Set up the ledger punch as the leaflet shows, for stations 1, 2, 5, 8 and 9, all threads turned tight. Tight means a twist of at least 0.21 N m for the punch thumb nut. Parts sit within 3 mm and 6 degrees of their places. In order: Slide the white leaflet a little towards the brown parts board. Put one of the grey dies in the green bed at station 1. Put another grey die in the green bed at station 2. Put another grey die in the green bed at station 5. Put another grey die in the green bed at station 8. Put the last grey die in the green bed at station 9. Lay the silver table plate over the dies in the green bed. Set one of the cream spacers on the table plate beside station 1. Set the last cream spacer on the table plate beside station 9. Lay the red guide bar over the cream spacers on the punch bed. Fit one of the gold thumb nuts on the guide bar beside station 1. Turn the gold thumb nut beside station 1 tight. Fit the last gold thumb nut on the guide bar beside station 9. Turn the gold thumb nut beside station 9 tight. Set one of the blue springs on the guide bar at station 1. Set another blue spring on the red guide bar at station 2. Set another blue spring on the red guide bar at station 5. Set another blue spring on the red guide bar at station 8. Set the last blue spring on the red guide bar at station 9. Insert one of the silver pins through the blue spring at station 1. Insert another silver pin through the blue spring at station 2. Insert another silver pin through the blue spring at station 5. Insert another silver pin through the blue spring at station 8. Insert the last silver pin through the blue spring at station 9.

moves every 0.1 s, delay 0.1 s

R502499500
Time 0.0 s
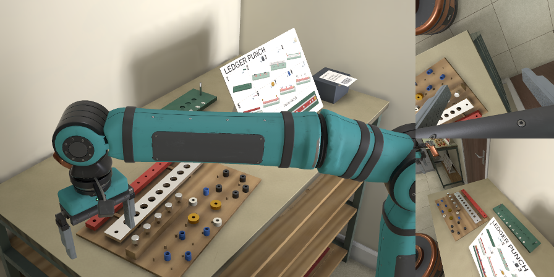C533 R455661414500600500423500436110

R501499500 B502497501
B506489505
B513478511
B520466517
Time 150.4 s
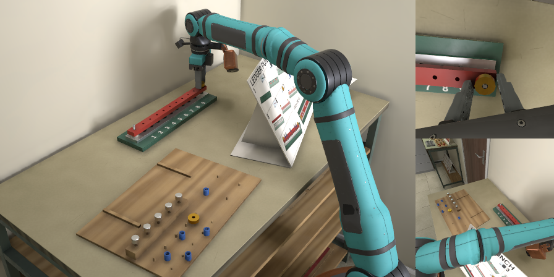C533 R496702649500600500520500598038

R500499499500435500500
R500499499500435500500
R500498499500435500500
R500498499500435500500
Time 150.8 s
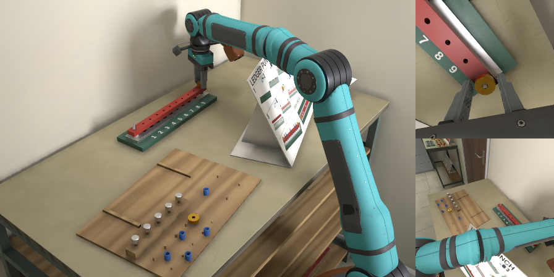C533 R496702649500600500445500583038

R501498499501435500500
R500498498501435501500
R500499498501435501500
R500498498500439501500
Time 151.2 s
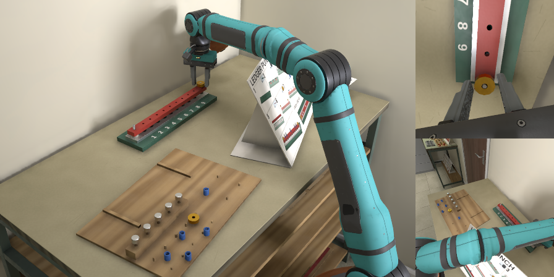C533 R496702649500600500402501520038

R500499499500457500500
R501498499500482500462
R501499499500516500500
R501498499500543500500
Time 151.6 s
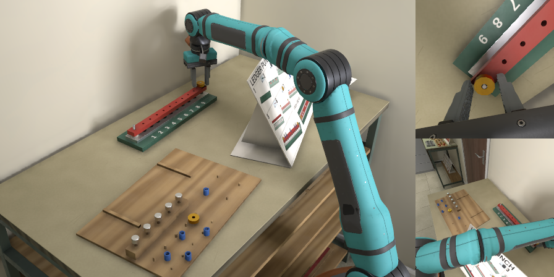C533 R496702649500600500407500464037

R500498499500560500500
R500498499501565500500
R500498499501565500500
R500498498500565500500
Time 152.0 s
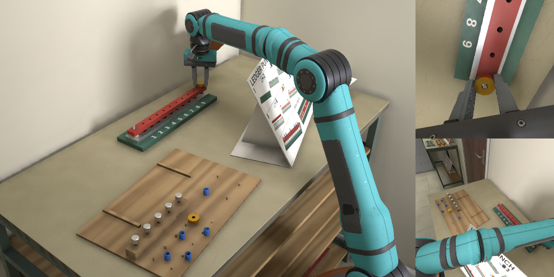C533 R496702649500600500402500522029

R500498498500565500500
R500498498500565500500
R500498498500565500500
R500498498500565500500
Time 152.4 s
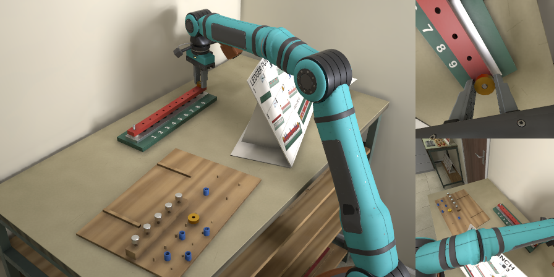C533 R496702649500600500447500584029

R500498498500565500500
R500498498500561500500
R500498498499543500500
R501498498499518500510
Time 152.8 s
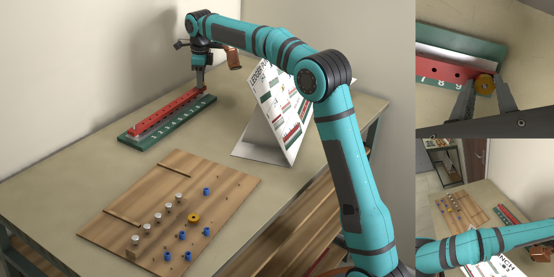C533 R496702649500600500521500598029

R501498498500484500509
R500498498500458500500
R500499499500441501500
R500499499500439500500
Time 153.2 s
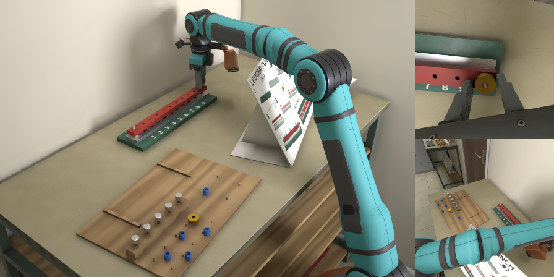C533 R496702649500600500520500598038

R500499499500456500500
R500498499500480500462
R500498499500507500500
R501499498500525500500
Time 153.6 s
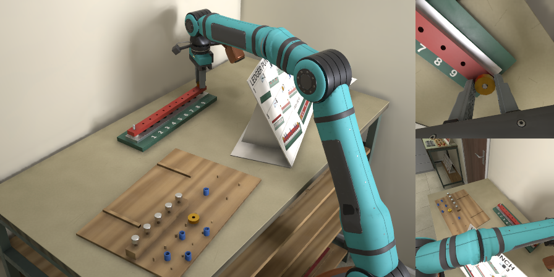C533 R496702649500600500464500593029

R501499498501533500500
R500499498501533500500
R500499498500523500500
hold
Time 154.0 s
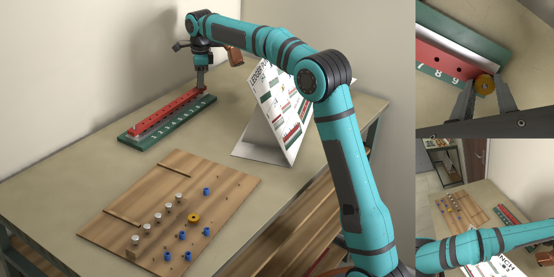C533 R496702649500600500495500600029

hold
R501498498500501500500
hold
hold
R500498499500500500500
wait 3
R500498498500479500510
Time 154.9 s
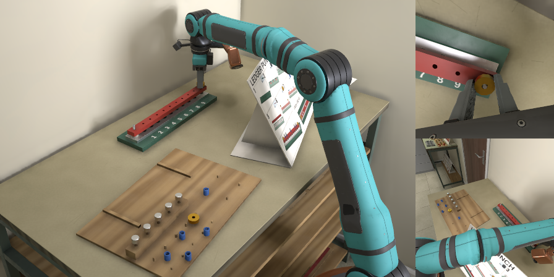C533 R496702649500600500505500600029

R500498498500457500509
R501499498500439500500
R501499499500435500500
R501499499500435500500
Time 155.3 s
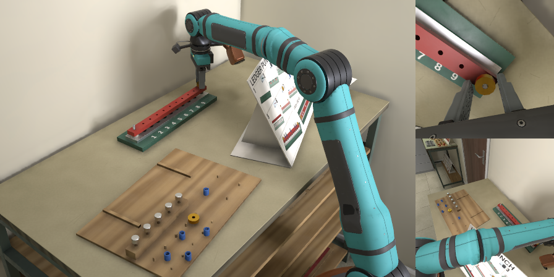C533 R496702649500600500466500594038

R500498499501435500500
R500498499501435500500
R500498498501439500500
R500498498500457500500
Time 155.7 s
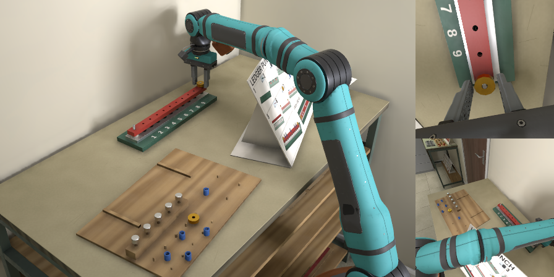C533 R496702649500600500409500542038

R500499499500481500462
R500498499500512501500
R500499499501535500500
R500499499501547500500
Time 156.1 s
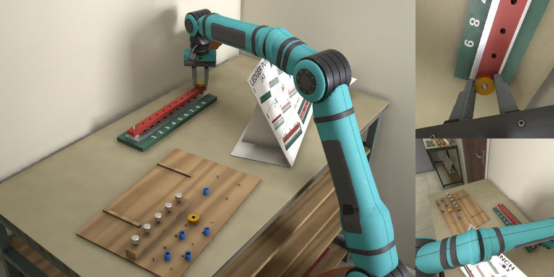C533 R496702649500600499400500510029

R500499499500548500500
R500499499500542500500
R500499499500537500500
R500499499500534500500
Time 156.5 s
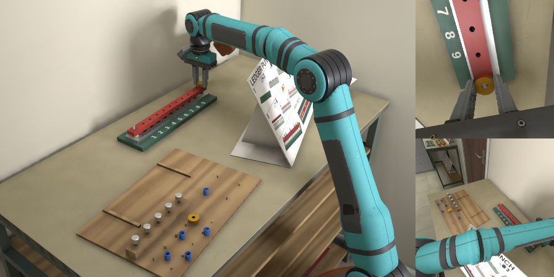C533 R496702649500600500420500560027

R500499499500533500500
R500498499500493500500
hold
hold
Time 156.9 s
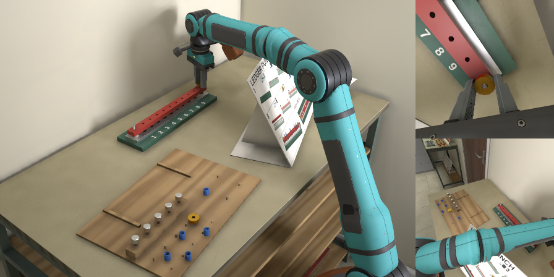C533 R496702649500600500443500582029

hold
hold
R500498499501503500500
R500498499501507500500
hold
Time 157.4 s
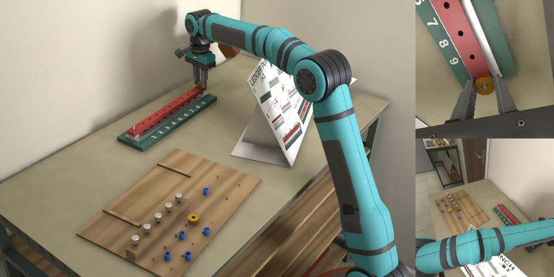C533 R496702649500600500430500572027

R500498499500505500500
hold
hold
R500498498500502500511
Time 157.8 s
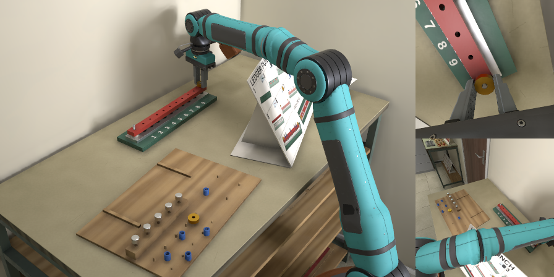C533 R496702649500600500434500575027

hold
hold
R500499499
R500497499
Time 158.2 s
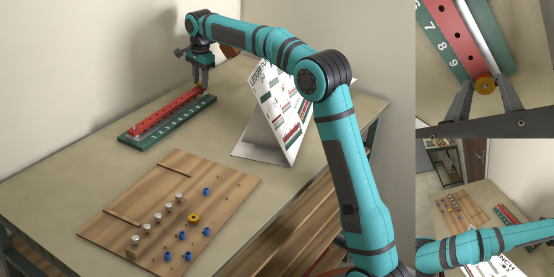C533 R496702649500600500435500576038

R500489499
R500479496500499500500
R500469485500498500500
R500465469500494500500
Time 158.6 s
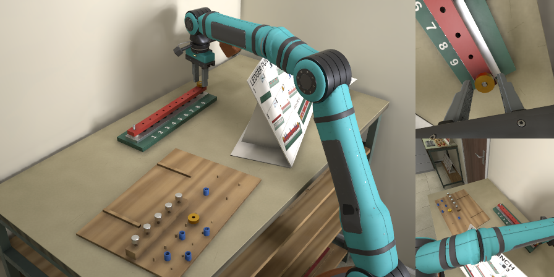C533 R496700649500600500435500576038

R499467448500486500500
R499473433500477500500
R499481423500469500500
R499487420500464500506
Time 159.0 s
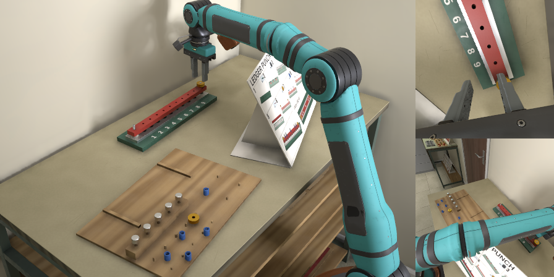C533 R495689635500600500425500566038

R499492420500460500500
R499494422500458500500
R499496425499457501500
R499497427499458501500
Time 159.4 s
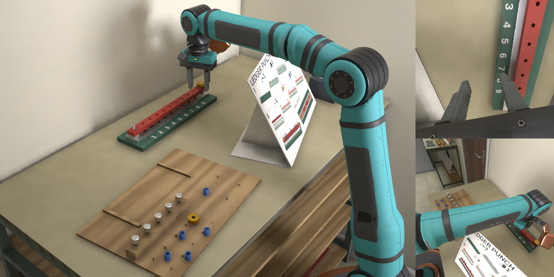C533 R495686608500600501403500526044

R499498430499458500500
R499499432500458500500
R499500434500457500500
R500501434499457501500
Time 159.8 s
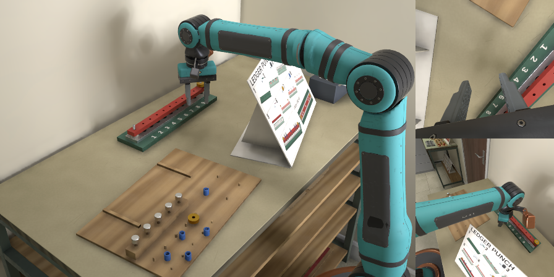C533 R494685583500600500403501475044

R500502435499457500500
R500503435499458500500
R499504434499458500500
R499504433499458501500
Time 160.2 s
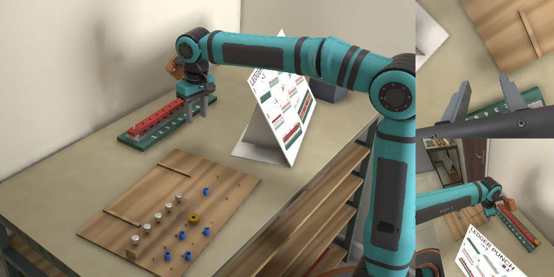C533 R494687560501600500429501430044

R499505432499457501500
R499507431499457501500
R500509428499457500500
R499510426499458500500
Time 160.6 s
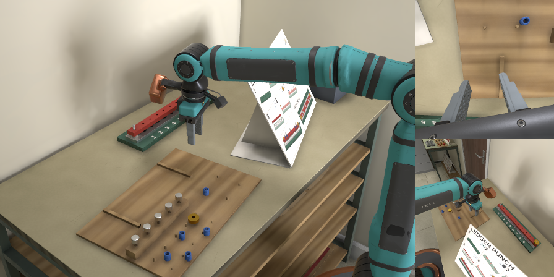C533 R494689537500600501473501404044

R499511423499459500500
R499514423499461500500
R499518423499465501500
R499521426499470501500
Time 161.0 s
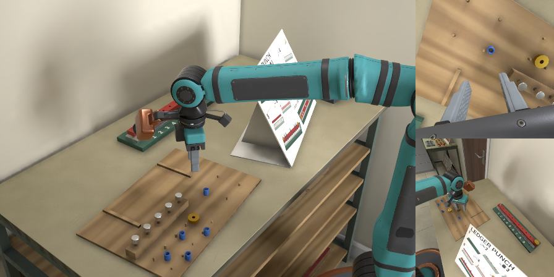C533 R494693511501600501523501403044

R499524435499479500500
R500525448499488500500
R500524466
R500520481
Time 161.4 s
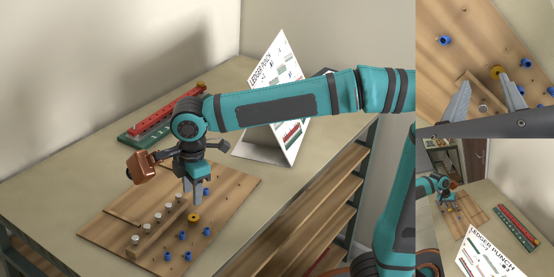C533 R493701488500600501551501414044

R500512492
hold
hold
hold
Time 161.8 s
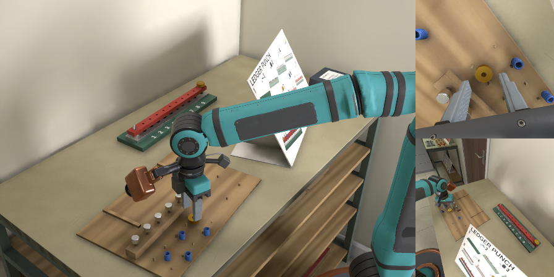C533 R493707483500600501551500414044

hold
hold
R501499501
R502499502
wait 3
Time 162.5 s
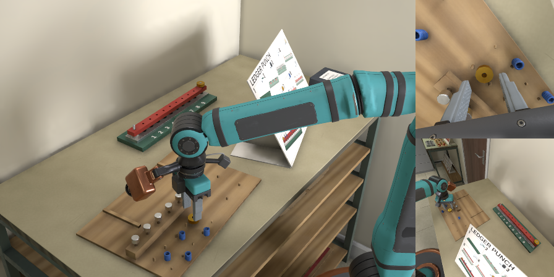C533 R493707483500600500551500414044

R502506501
R504512501
R504516501
R503514501
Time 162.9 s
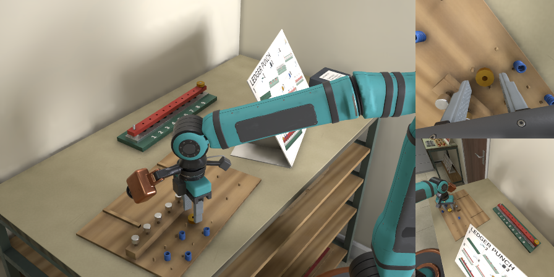C533 R494710484500600500551500414044

R502510501
R501507500
R501503500
R501501500500500500460
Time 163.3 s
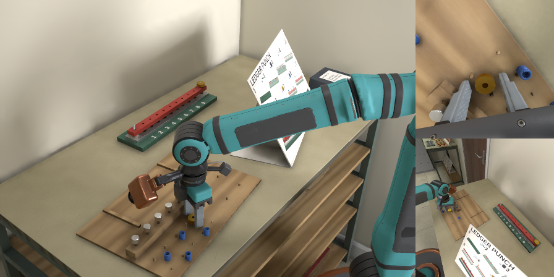C533 R494714484500600500551500414044

R501500500500500500460
R501499500500500500463
hold
R501498500
R501492500
R500482502
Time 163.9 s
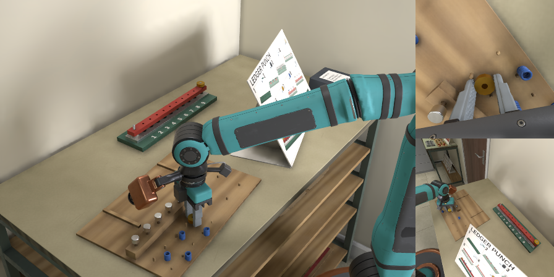C533 R494714484500600500551500414028

R496465510500496500500
R489452523499490500500
R480450541499481500500
R472456556500473500500
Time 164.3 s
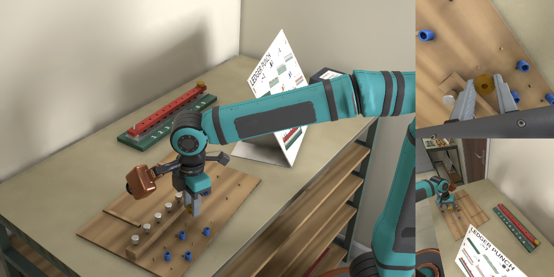C533 R492705487500600500555500416028

R466467567501466500500
R463475572501462500500
R462483574501458500500
R461488576501456500500
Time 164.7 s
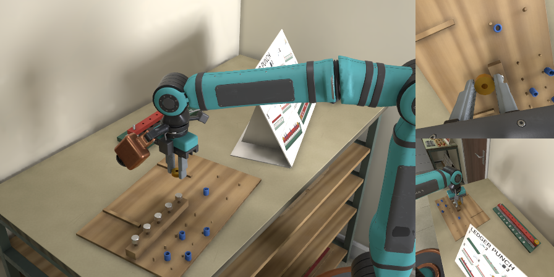C533 R481692507500600499581500442028

R461492576501455500500
R461495576501455500500
R462498576500456500500
R461501576500458500500
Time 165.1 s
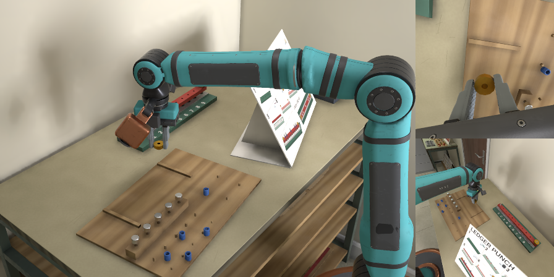C533 R467688533500600499600500491028

R461505576501462500500
R462508574501466500500
R466511566501474500500
R472513556501482500500
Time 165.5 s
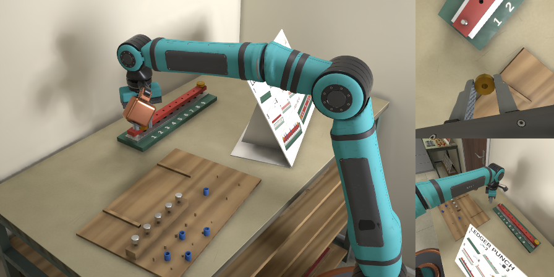C533 R454690559500600499593500538028

R480515539501491501500
R488514525501496501500
R495509511
hold
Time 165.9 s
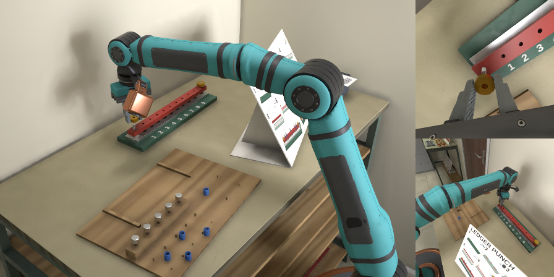C533 R445695575500600500585500553028

hold
hold
R501499500
R501501500
R501503500
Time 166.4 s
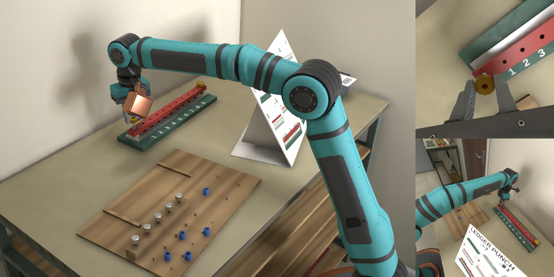C533 R445696577500600500585500553028

R501505500
R501505500
R501505500
R501505500
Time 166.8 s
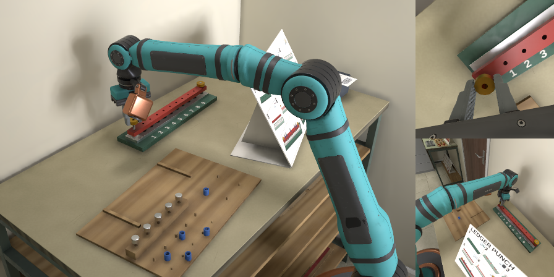C533 R445698577500600500585500553028

R501505500
R501506500
R501504500
hold
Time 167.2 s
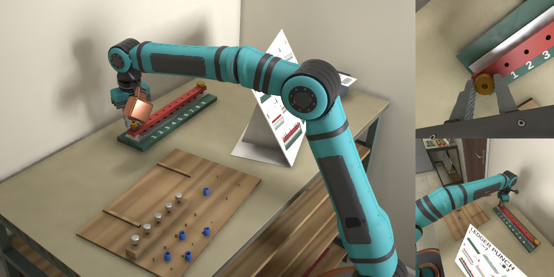C533 R445700577500600500585500553028

R501500500
hold
hold
R501499500500522500500
R501499500500545500500
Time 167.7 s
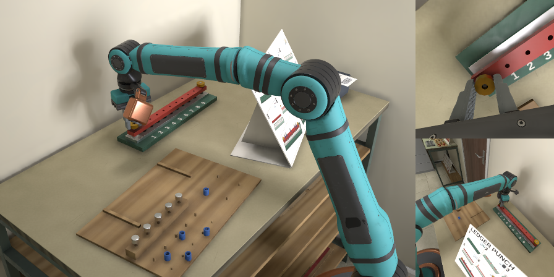C533 R445701576500600500585500553028

R502499500500563500500
R501499500500566500500
R501499500500566500500
R501499500500567500500
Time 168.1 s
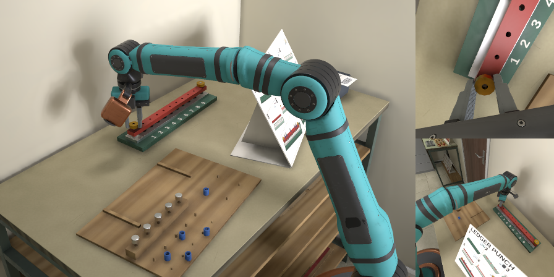C533 R445701577500600500600500494028

R501499500501567501500
R501499500501567501500
R501499500501566501500
R501499500500566500500
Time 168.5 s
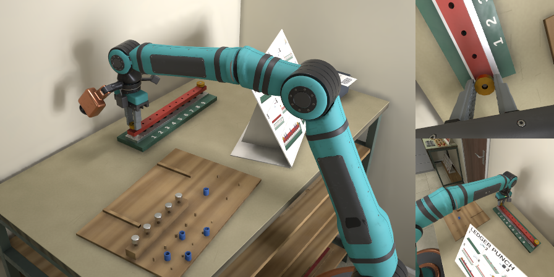C533 R445701576501600500565499424028

R501499500500566500500
R501499500501567500500
R501499500501567500500
R501499500501567500500
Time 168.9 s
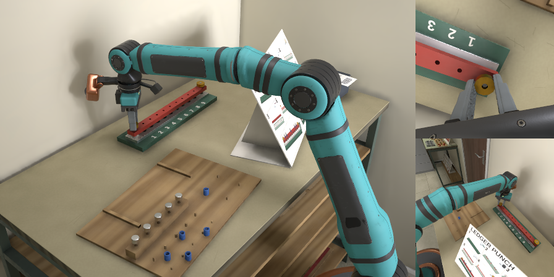C533 R445701576500600499490499400027

R501499500501567500500
R501499500501566500500
R501499500500566500500
R501499500500566500500
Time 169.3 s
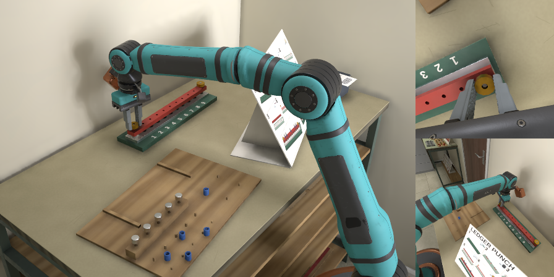C533 R445701576500600500421500439027

R501499500500567500500
R501499500500567499500
R501499500500567499500
R501499500500567499500
